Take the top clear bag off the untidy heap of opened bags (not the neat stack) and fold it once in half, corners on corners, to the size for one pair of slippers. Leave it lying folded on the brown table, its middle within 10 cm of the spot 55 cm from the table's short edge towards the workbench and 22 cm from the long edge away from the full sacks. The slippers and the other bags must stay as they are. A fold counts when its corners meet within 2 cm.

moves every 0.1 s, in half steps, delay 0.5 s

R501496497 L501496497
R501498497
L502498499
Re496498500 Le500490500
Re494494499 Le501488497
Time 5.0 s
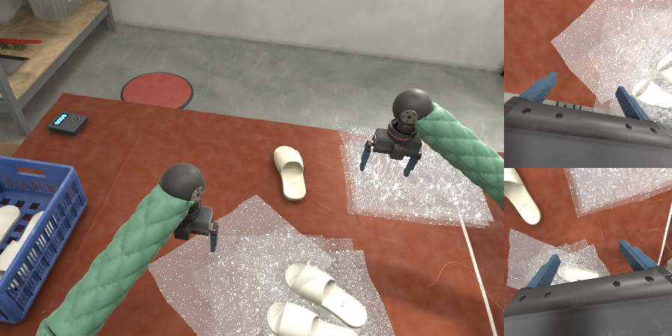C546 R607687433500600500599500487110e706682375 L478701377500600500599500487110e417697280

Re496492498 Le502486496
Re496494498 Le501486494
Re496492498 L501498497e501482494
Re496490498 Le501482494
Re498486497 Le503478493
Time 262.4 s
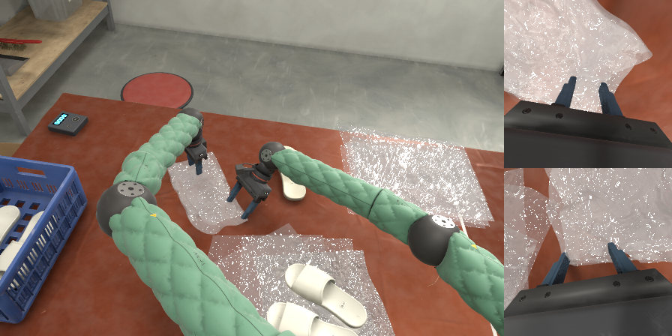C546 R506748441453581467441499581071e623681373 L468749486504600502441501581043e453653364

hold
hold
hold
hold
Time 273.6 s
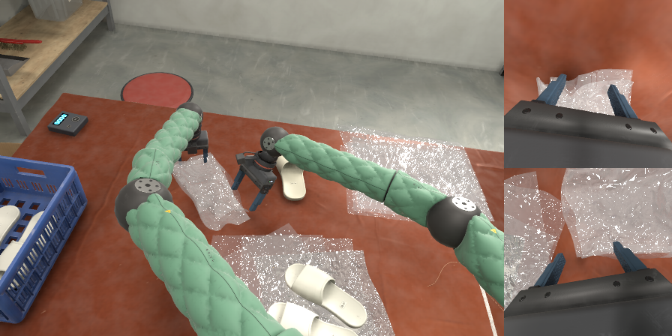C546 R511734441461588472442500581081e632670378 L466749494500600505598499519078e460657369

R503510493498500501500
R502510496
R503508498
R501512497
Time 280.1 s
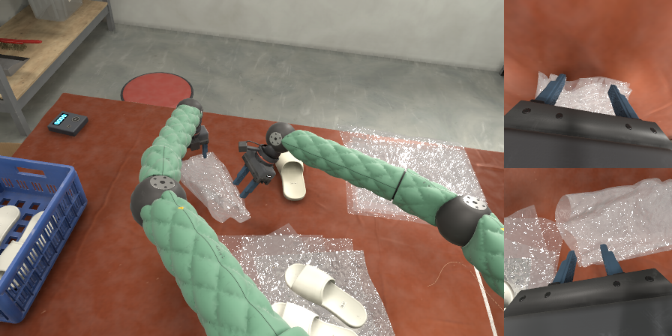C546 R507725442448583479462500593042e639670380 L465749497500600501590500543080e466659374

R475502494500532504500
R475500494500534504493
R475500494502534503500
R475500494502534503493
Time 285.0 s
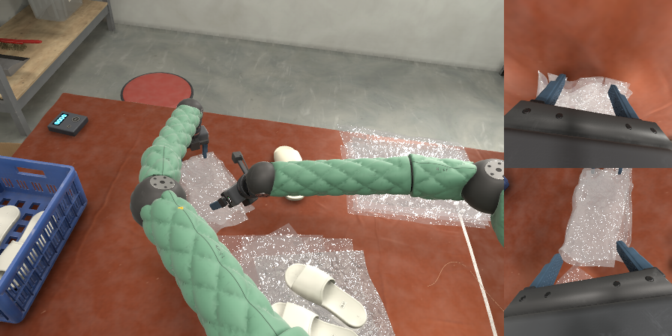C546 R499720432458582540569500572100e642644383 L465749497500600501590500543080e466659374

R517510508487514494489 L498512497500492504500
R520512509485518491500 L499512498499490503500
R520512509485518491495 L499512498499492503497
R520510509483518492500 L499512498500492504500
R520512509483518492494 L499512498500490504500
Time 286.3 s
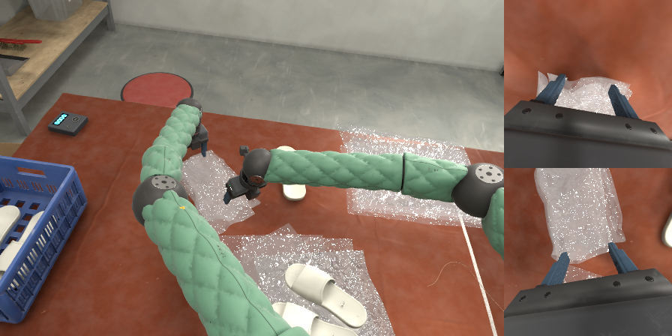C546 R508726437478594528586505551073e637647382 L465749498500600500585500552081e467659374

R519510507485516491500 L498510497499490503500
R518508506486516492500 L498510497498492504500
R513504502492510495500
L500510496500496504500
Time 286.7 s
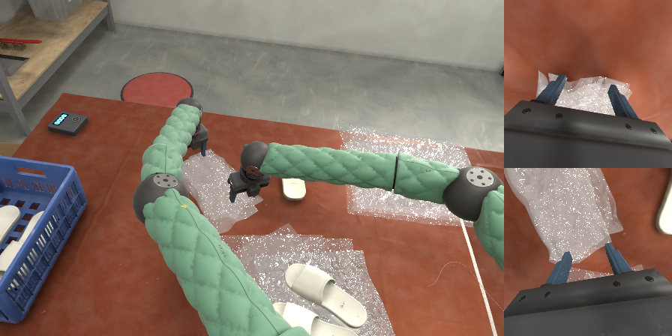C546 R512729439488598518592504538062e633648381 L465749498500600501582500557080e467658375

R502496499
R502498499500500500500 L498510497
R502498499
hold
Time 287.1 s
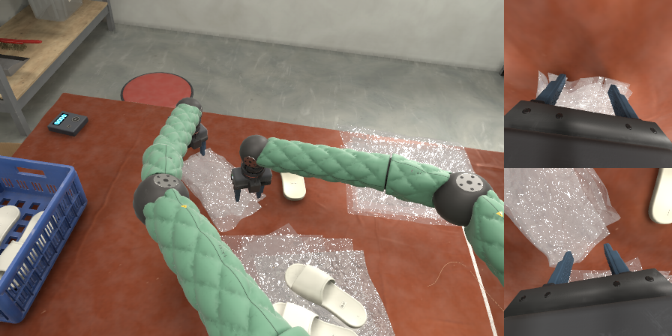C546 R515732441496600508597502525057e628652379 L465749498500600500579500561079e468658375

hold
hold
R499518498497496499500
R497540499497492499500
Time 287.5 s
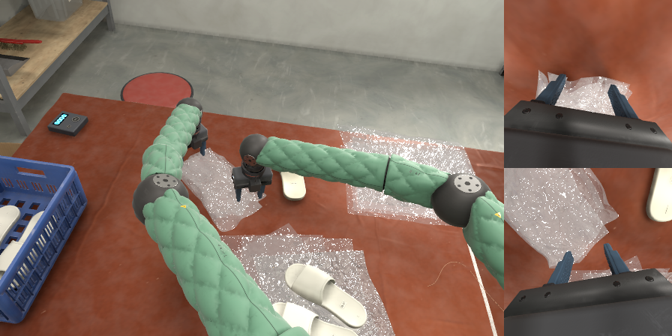C546 R516732441497600507597501524057e628652379 L465749498500600501578500562080e467658375

R494550499497490499500
R497546499497492499500e462542484
R499534498497494499500e465532484
R501524497
R501518497
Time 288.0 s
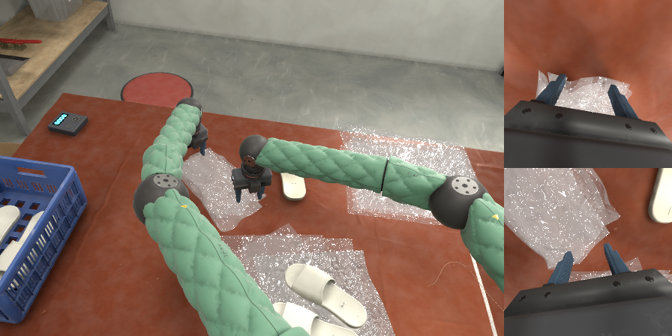C546 R516735442498600505597501526057e627653379 L465749498500600501578500562080e467659375

R503516498
R502514496
R501512497
R501508497
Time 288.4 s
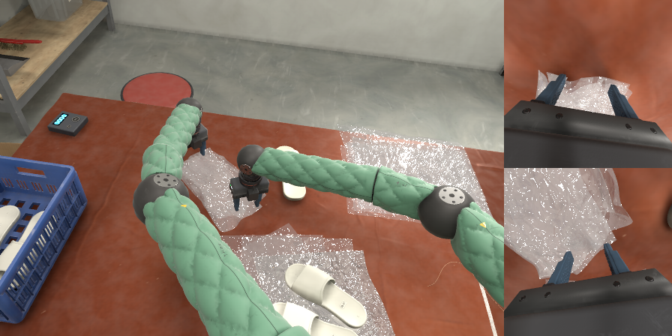C546 R515745442498600503595501531057e623660377 L465749498500600501578500562080e467658375

R502506499
hold
hold
hold
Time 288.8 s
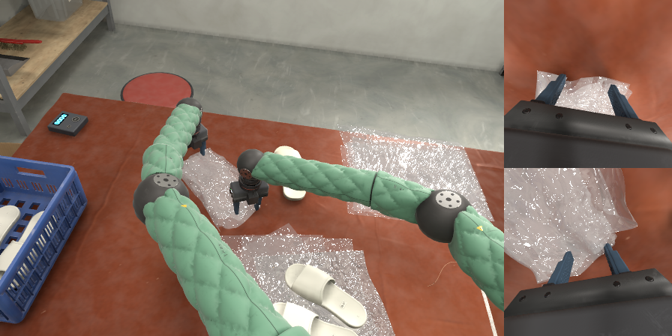C546 R515749442498600503595501531057e622663376 L465749498500600501578500562080e467658375

hold
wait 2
R502504499502500499506
R501504497502498499500
R499504494502496499511
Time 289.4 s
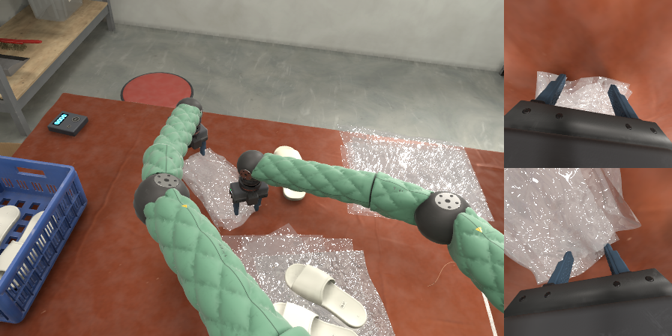C546 R515749442497600503595502531057e622664376 L465749498500600501578500562080e468658375

R498504492502494499500
R496504493502494499505
R496504493499494498500
R495504491499494498506
R495504491502492499500
R498504492502492499505
R498504492500494500500
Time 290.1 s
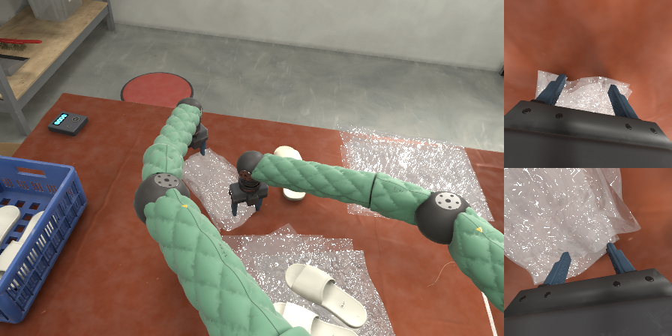C546 R514749441497600503594502533068e622664376 L465749498500600501578500562080e468658375

R496504490500494500506
R496504490502492499500
R496504490502492499505
R496504490500494500500
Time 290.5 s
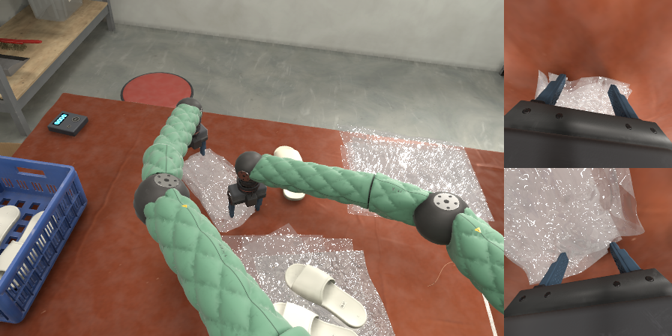C546 R513749440497600503593501538077e621664376 L465749498500600501578500562080e468658375

R495504491500494500500
hold
hold
hold
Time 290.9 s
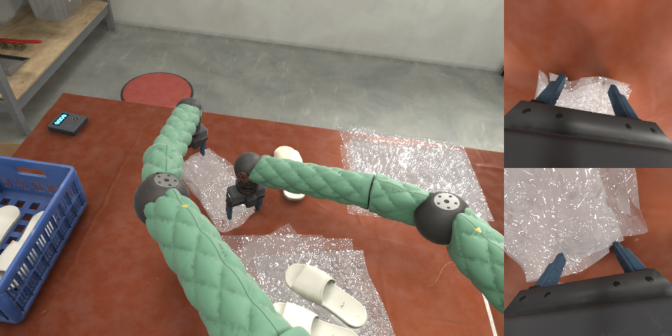C546 R512749439497600504591501542088e621664376 L465749498500600501578500562080e467658375

hold
hold
R502484496
R502464496
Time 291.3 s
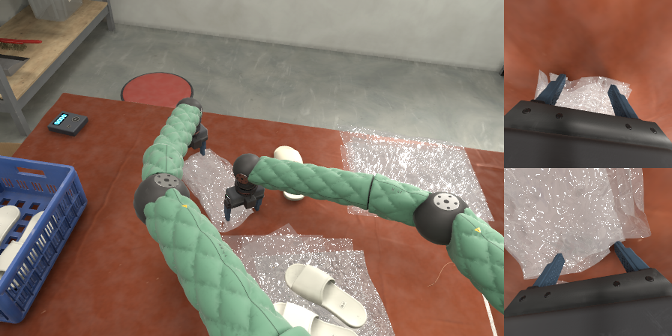C546 R511749439496600504589501545093e621664376 L465749498500600501578500562080e467658375

R502450499
R501448497502498499493
R504464500500500500500 L498510497499496503500
R508478505500502500486 L498510497499494503500
R509486506 L498510497499492506500
R508486505500502500494 L498510497500492504500
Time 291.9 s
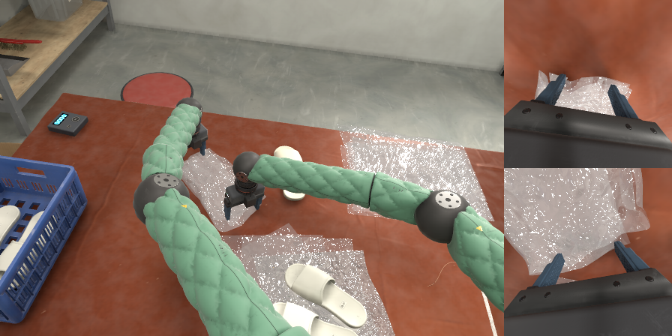C546 R511746438497600504589501545093e622662376 L465749498500600501578500562080e467658375

R509486504 L498510497499492503500
R510486505497502499493 L497510495498492504500
R510486505 L498510497500492504500
R508486505500502500493 L496510498500492504500
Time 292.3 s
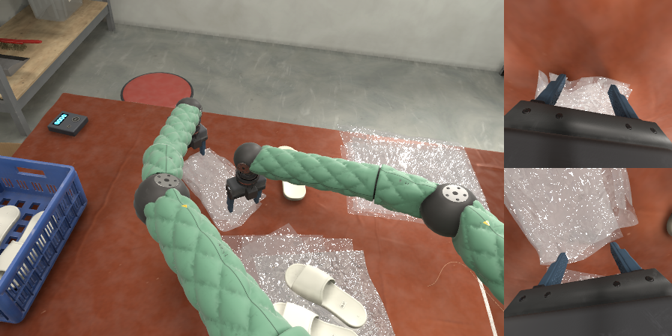C546 R512739439497600504589501545079e624658377 L464749498500600500577500564080e468658375

R509486506 L496510498498492504500
R509486506 L498510497498492504500
hold
hold
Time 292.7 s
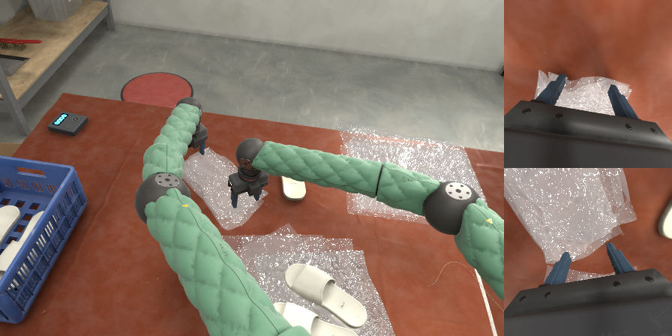C546 R514736441497600503590501544066e624657378 L464749498500600500574500567080e468659375

hold
L497510495
hold
R503508498
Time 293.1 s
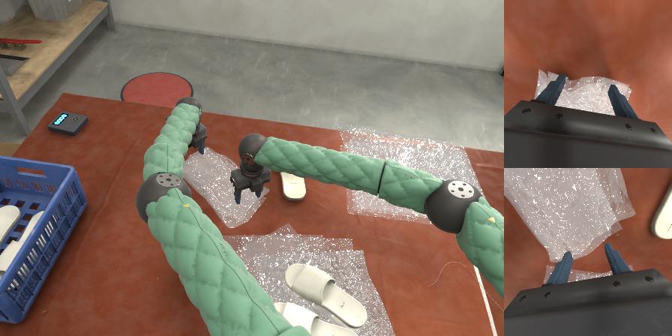C546 R515734442497600503590501543059e626656378 L464749499500600500570500571080e468659376

R503528498500502500500
R504542500
R503546498500502500500
R503538498e474530488
R503526498
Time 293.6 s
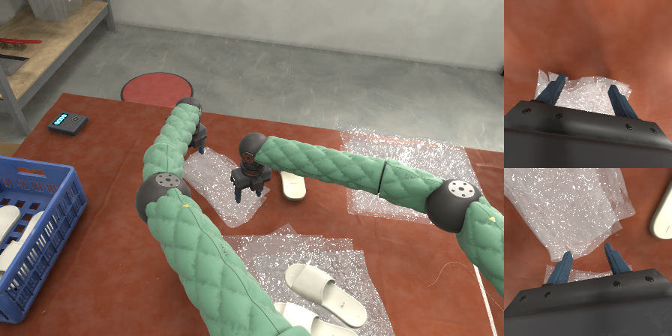C546 R515734442497600503590501543059e626656378 L464749499500600500570500571080e468659376

R502516499
R501514497
R501512497
R502510499498500501500
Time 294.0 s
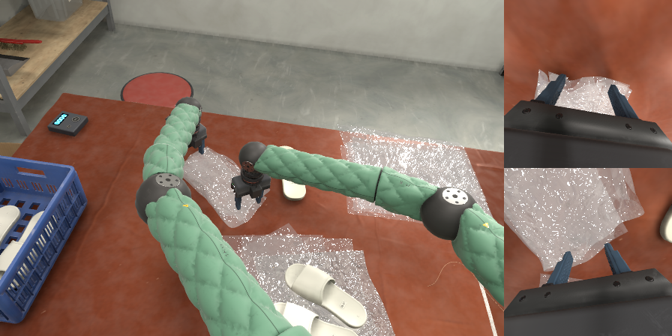C546 R516743442497600503591501542059e625661377 L464749499500600500570500571080e468659376

R502508499
R501508497498500501500
R501506497498500501504
R499506494498496501500
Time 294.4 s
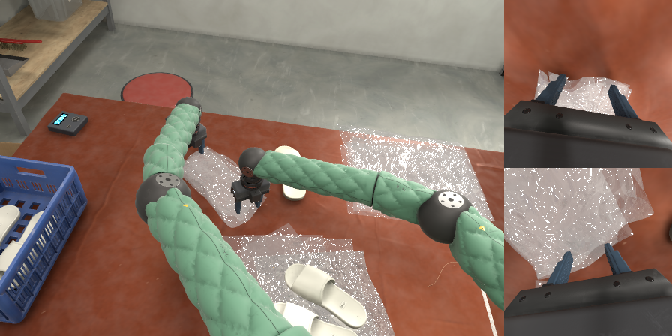C546 R516748443497600503591501542059e623664377 L464749499500600500570500571080e468659376

R498506492498494501509
R498506492498494501500
R499506494500496500505
R496506490499494503500
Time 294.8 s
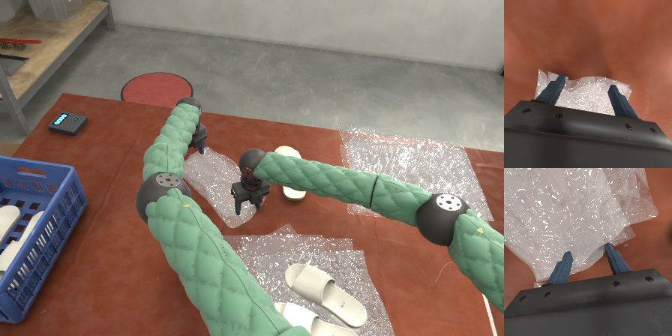C546 R516749443497600502591502542059e623665376 L464749499500600500570500571080e468659376

R496506490499494503505
R496506490498494501500
R496506490498494501504
R494506490498494501500
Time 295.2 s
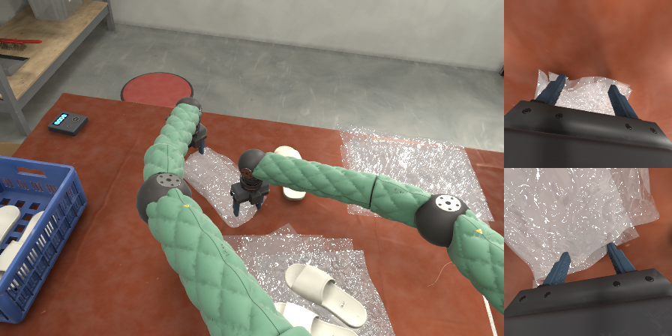C546 R515749442497600501589502545073e622666376 L464749499500600500570500571080e469659376

R496506490498494501505
R495506489498494501500
R496506490498494501505 L500510496
R495506489497492502500
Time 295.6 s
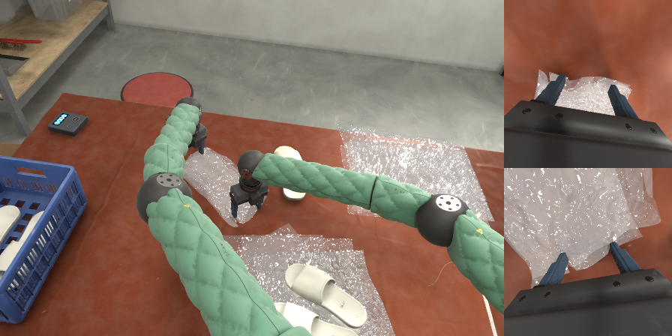C546 R515749441497600502587502549082e622666376 L464749499500600500570500571080e469659376

R495506489498492501505
R493506488498492501500
hold
R496506490
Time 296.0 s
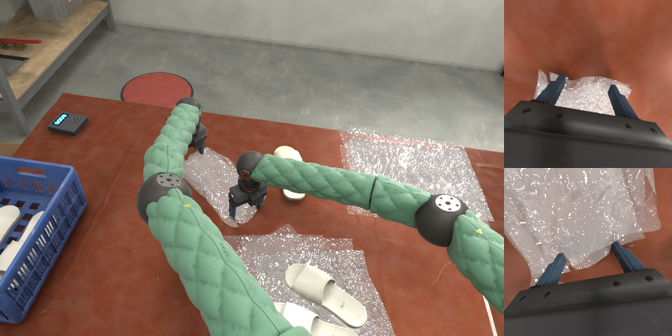C546 R514749440497600502585501552091e622666376 L464749499500600500570500571080e469659376

hold
hold
hold
hold
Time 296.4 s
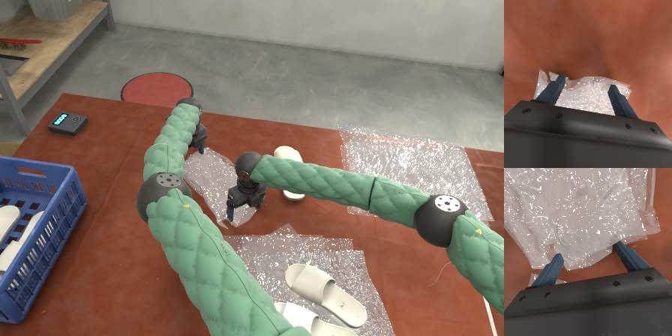C546 R513749440497600502583501555096e622666376 L464749499500600500570500571080e469659376

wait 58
R498506492498496501503
R496506490498496501506
R496506490
R496506490496496500504
hold
R496506490498496501503
hold
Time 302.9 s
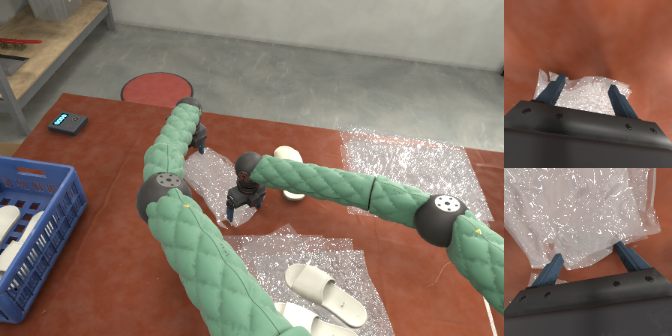C546 R513749439497600502583501556098e622666376 L464749499500600500570500571080e469659376

R498506489498496501500
hold
hold
hold
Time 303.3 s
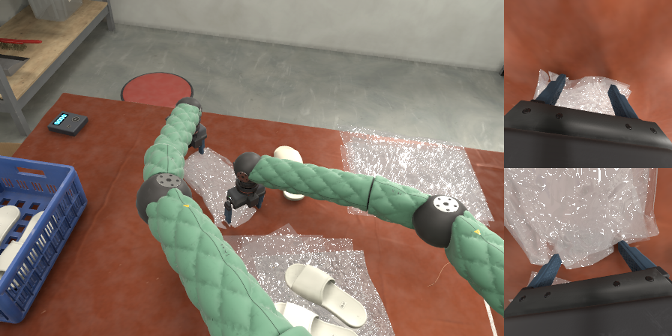C546 R513749439497600501582501557106e621666375 L464749499500600500570500571080e469659376

hold
R499496494e479504492
R499484494
R500474496
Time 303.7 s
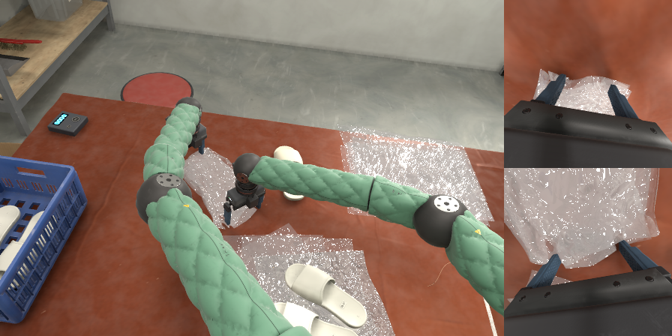C546 R512749438497600502581501559108e622666376 L464749499500600500570500571080e468659376

R506468499502498499500 L499510494
R522464512503494501500
R536462527504488502500
R544462534505486504500
R543462532506486506500 L500510496
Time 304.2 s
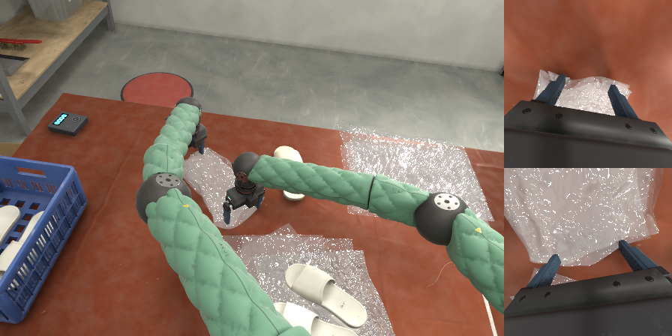C546 R512748437497600501581502559109e621664376 L464749499500600500570500571080e468659376

R544462534506486506500e531488509
R539466530505486504500
R526478519
L497510495
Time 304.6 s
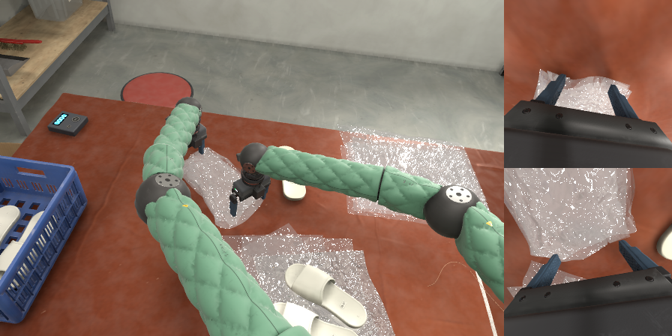C546 R517740442496600504577501564109e627660378 L464749499500600500570500571080e468659376

hold
hold
L499504494
L500498496
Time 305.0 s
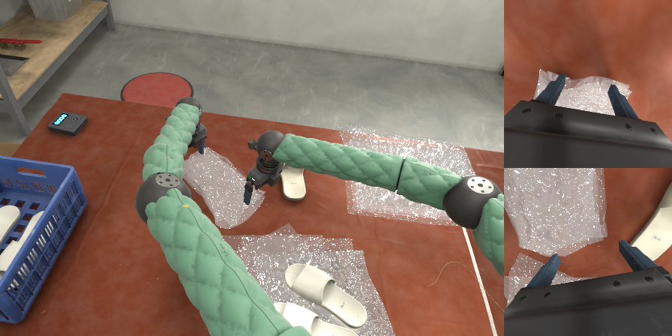C546 R525733449492599507570501572109e637656381 L464749499500600500570500571080e468659375

R502496496 L500494496
L500486496499500503497
L496474498
L496464505501502502505
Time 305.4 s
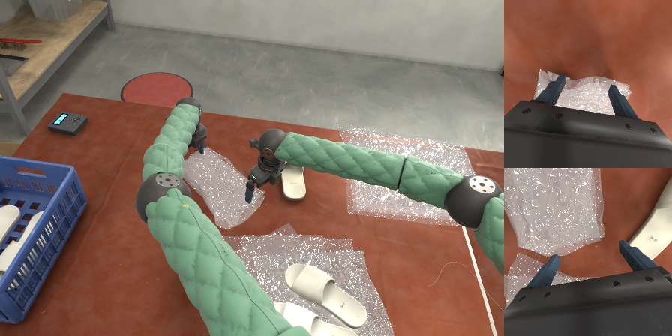C546 R526733449492599507570501572109e638655381 L464749499500600500570500571080e468659375

L502456518501498502500
L510450531500490500513
R502498499 L516450534500488500500
L513456529500490500500
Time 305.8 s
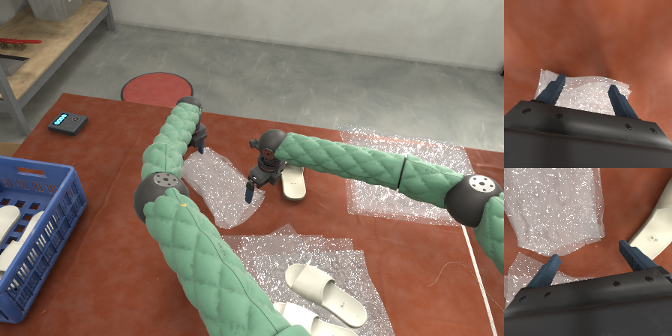C546 R526733449492599507570501572109e638655382 L464748499499600500570501571077e467658375

L508468516
R501496497 L506486501501498502500
hold
R501496497 L503494493
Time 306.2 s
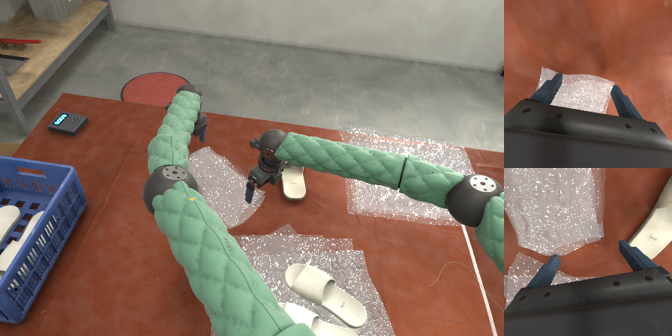C546 R526733449492599507570501572109e639655382 L464739504499600500567501574091e472656378

hold
hold
R518470491 L522494489506498506505e509504506
R534444484 L542496481509498511509e482488490
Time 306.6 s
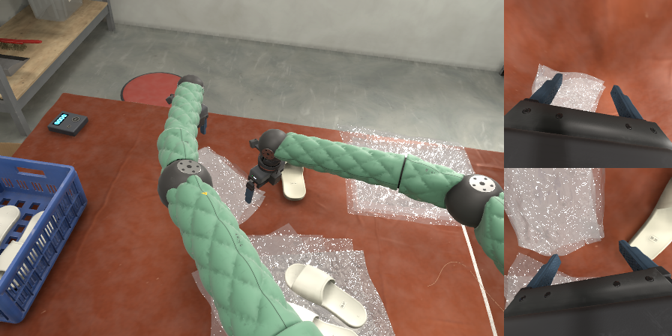C546 R526733449492599507570501572109e638655382 L465735508499600500564501577091e479655382

R544430480 L550492474513498513500
R546430479 L556492473513498513500
R529452487e515484502 L553498472513500513500
R511482495 L553506472515500517500
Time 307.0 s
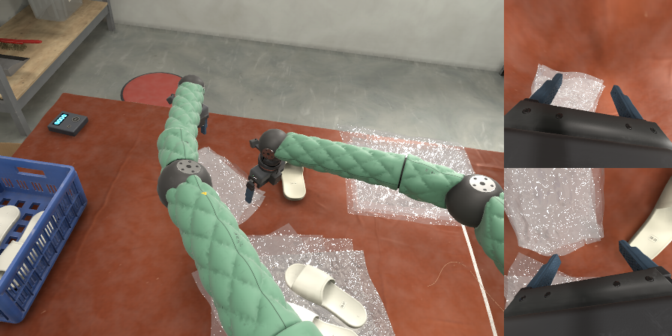C546 R526733449492599507570501572109e638655382 L466735508498600501564501577091e479655383

R501498497 L549508472515500517500
L550504471513500518500
L550502471514500519500
L550500471516500518500e513496510
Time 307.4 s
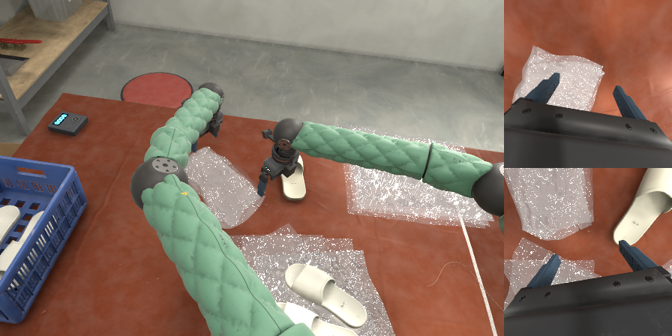C546 R535719446492599507570501572109e651647384 L477734503488599510563500578100e467648376

L535498481510500513500
L515498491
L502500496500500500500
hold
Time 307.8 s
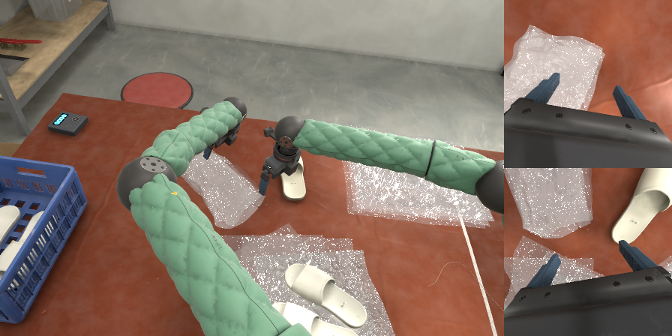C546 R535718446492599507570501572109e652645384 L488737498474594521563500578100e462644372

R504496495 L501494494
R533488482 L513490464494504494500
R568480465 L527484425488508488503
R590474456e592490500 L533478405487510487500e456498463
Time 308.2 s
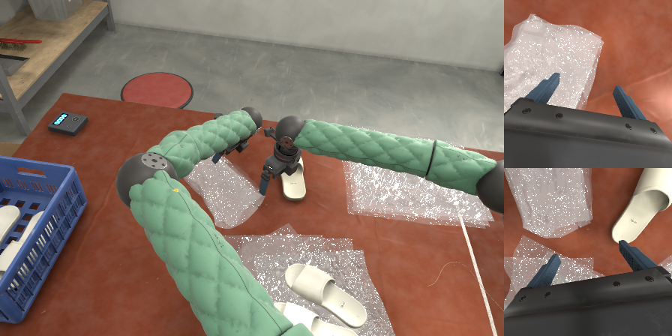C546 R535718445492599507570501572109e652645384 L494737495467591526563501578100e462641372

R591472453e591486496 L535478401487510487504e459496464
R590474456e589490492 L534482402486510485500e462500465
R592476455e588496491 L534486402485510483500e464504464
R592474455e589496485 L531494408484512486500e470508469
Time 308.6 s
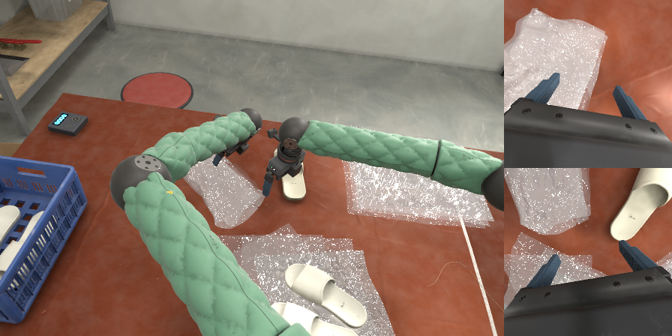C546 R540717443492599507570501572109e656645384 L496737490471592524565501576100e460641370

R591474453e587492482 L525510414484512489500e480510479
R591476453e585490478 L521518419485512491500
R591476453e581492476 L520520422487512490500
R594476454e585494471 L519522420485512488500
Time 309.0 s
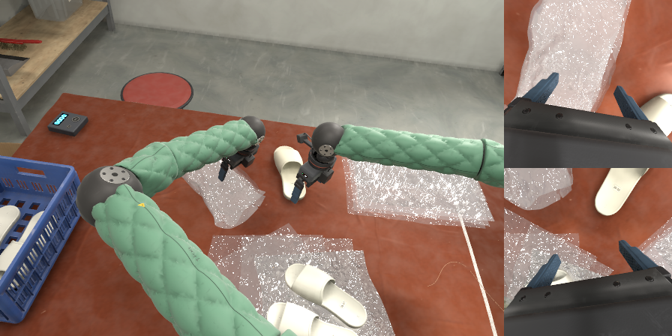C546 R560712434492599507570501572109e679640384 L504733469482597517570500571104e448639360

R588476456e580496470 L519518425487510490500
R559482471e547498481 L514510449490506495500
R525492487e513504494
Re495510503 L501500497
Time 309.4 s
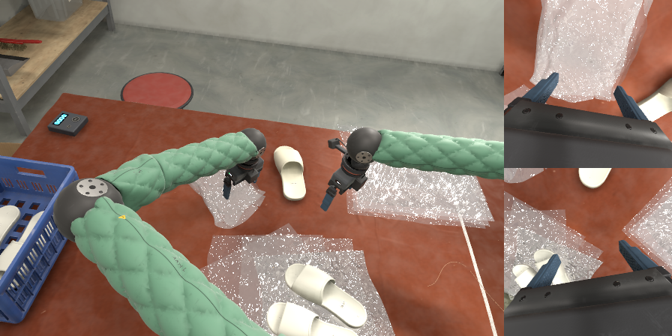C546 R580707424492599507570501572109e700636379 L509735450492599508577501564104e441639352

hold
hold
hold
hold
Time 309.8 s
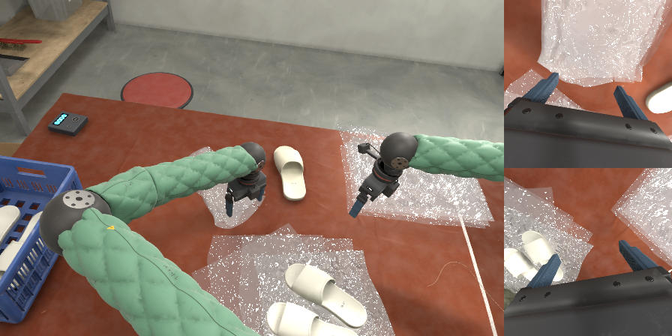C546 R595703417492599507570501572109e718632373 L513739438498600501581501559104e437641346

R502496496 L501496497
hold
hold
L501522502499502498500
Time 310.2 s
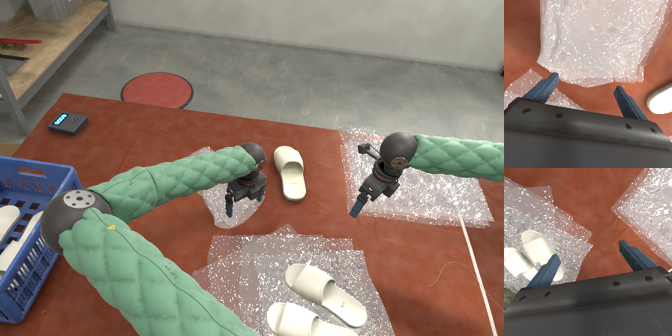C546 R595703417492599507570501572109e719633373 L513740438498600500581502559104e437641346

R502498499 L500544504
L500540504
L503524501
L501512497
L501504497
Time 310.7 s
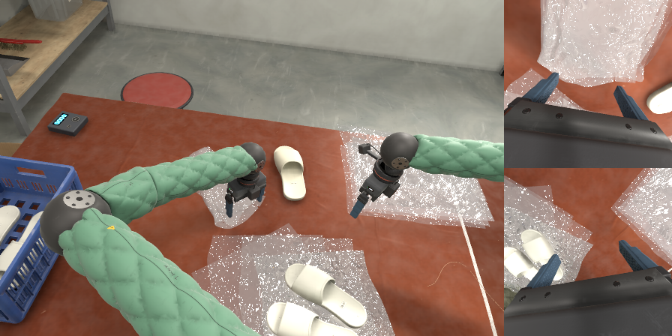C546 R595703417492599507570501572109e719632373 L513740438498600500581501559104e437641346

R501496497 L502502499502500499497
L500502500500500500496
L491502508500500500509
L482502516
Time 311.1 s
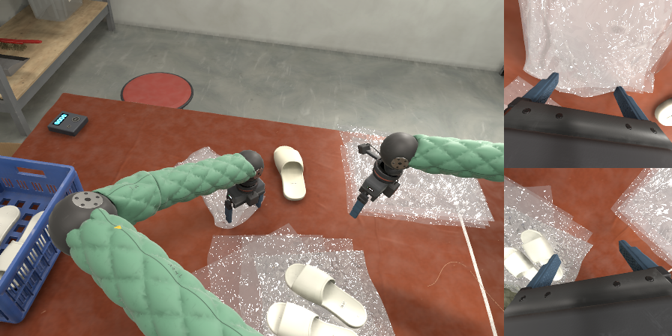C546 R595704417492599507570501572109e719633373 L512749439499600499581501558104e438644348

L473502521
L469502526
L463502532500498500500
Re495508503 L462502537e517504520
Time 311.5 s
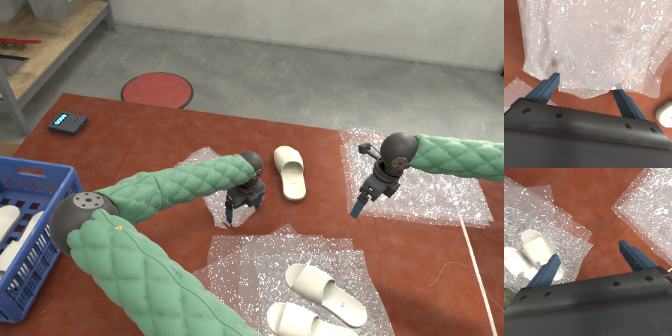C546 R595703417492599507570501572109e719633373 L512749439499600500581501558100e438645349

L460502541500496500500
L460502546
L459502548500496500500
L459502551501494502500
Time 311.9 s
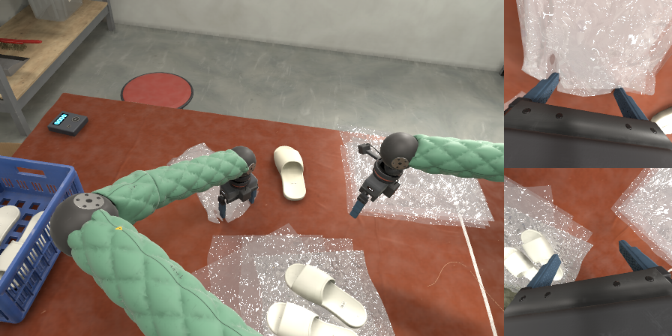C546 R595703417492599507570501572109e719633373 L506749445499600500581501559103e438646349

L459502556501492502500
L461502559500490500500e537510538
L463502562500490500500
L465502561501490502500
